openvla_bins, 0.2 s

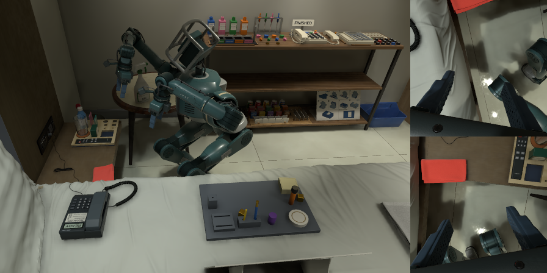R -428 -226 1532, -28 84 46, -44 -54 72, 75. L -217 -69 1340, -27 73 62, 32 -54 78, 65. Base. Camera 1547, 4 -81 -59

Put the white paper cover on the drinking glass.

128 128 128 128 128 128 173 128 128 128 130 128 128 152 122 134 144
